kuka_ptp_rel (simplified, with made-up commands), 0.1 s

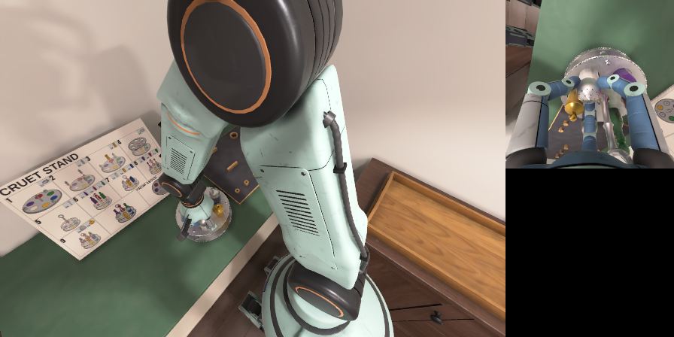R joints -10 11 135 -7 24 17, 317 54 899, 3 -2 -100, 100 -1 3, 31, tips 0 -24 146, 19 10 146, -21 12 146. Torso joints 261. Base. Camera 23 152 1504, 41 -47 -78, -76 -65 0

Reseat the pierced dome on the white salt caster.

PTP_REL {A1 0.14, A2 0.08, A3 0.01, A4 0.05, A5 -0.11, A6 -0.18}
GRIP(16.0)
SET_thumb({thumb_x 0.0, thumb_y 2.0, thumb_z -1.0})
SET_index({index_x -2.0, index_y -2.0, index_z -1.0})
SET_middle({middle_x 2.0, middle_y -1.0, middle_z -1.0})
